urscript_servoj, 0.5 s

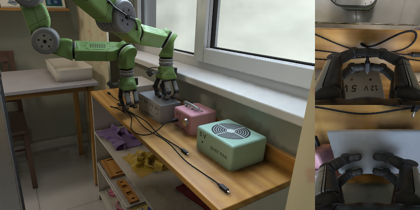R joints -26 25 21 34 29 -95 -37, 539 30 82, 0 0 -100, -3 100 0, 20, tips 18 -18 130, 18 18 130, -18 18 130, -18 -18 130. L joints -13 -6 7 86 147 103 70, 406 127 30, 3 0 -100, 1 100 0, 0, tips 18 6 130, 18 -4 129, -18 -11 130, -18 12 130. Torso joints 842. Base. Camera -24 -915 436, 46 83 -33, 88 -48 1
servoj([-0.4619, 0.4401, 0.3611, 0.5871, 0.5001, -1.6660, -0.6399]) # right
rq_move(215) # right
set_thumb([0.018, -0.018, 0.130]) # right
set_index([0.018, 0.018, 0.130]) # right
set_middle([-0.018, 0.018, 0.130]) # right
set_ring([-0.018, -0.018, 0.130]) # right
servoj([-0.2221, -0.1014, 0.1206, 1.4998, 2.5699, 1.7998, 1.2259]) # left
rq_move(255) # left
set_thumb([0.018, 0.006, 0.130]) # left
set_index([0.018, -0.004, 0.129]) # left
set_middle([-0.018, -0.011, 0.130]) # left
set_ring([-0.018, 0.012, 0.130]) # left
set_torso([0.842])
set_base([0.000, 0.000, 0.0000])

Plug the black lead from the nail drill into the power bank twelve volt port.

servoj([-0.4578, 0.5050, 0.2765, 0.5344, 0.4638, -1.5709, -0.6826]) # right
rq_move(236) # right
set_thumb([0.018, -0.013, 0.127]) # right
set_index([0.018, 0.009, 0.126]) # right
set_middle([-0.018, 0.009, 0.126]) # right
set_ring([-0.018, -0.009, 0.126]) # right
servoj([-0.2184, -0.0893, 0.1185, 1.4866, 2.5713, 1.8004, 1.2219]) # left
set_thumb([0.018, -0.009, 0.119]) # left
set_index([0.018, 0.017, 0.112]) # left
set_middle([-0.018, 0.011, 0.113]) # left
set_ring([-0.018, -0.011, 0.114]) # left
set_torso([0.841])
set_base([0.000, 0.000, -0.0002])
